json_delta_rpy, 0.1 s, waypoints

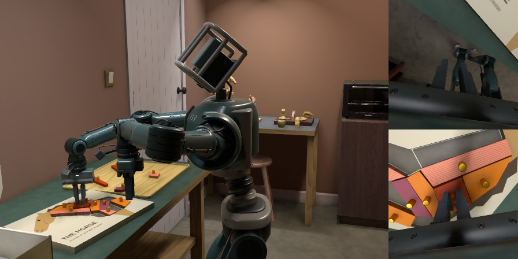R 555 24 48, -1 -2 -100, 99 16 -1, 12. L 301 263 163, -1 0 -100, 6 -100 0, 22. Base. Camera -27 1501 616, 10 -98 -20, -100 -10 -2

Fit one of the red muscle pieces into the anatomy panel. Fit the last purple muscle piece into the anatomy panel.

{"right": {"position": {"x": -0.6, "y": -0.7, "z": -1.4}, "rotation": {"roll": 0.8, "pitch": -0.4, "yaw": -0.1}, "grip": 0.00}, "left": {"position": {"x": 0.2, "y": 0.6, "z": 0.3}, "rotation": {"roll": 0.2, "pitch": 0.3, "yaw": 0.0}}}
